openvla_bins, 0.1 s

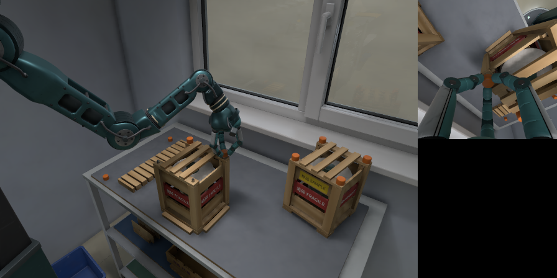R 52 38 908, 4 85 52, -96 -12 27, 19, tips 0 -16 152, 16 9 152, -16 9 152. Base. Camera 775, -4 -85 -53

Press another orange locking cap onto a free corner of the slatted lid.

128 130 129 128 128 128 6 128 128 128 128 128 128 128 128 128 128 128 128
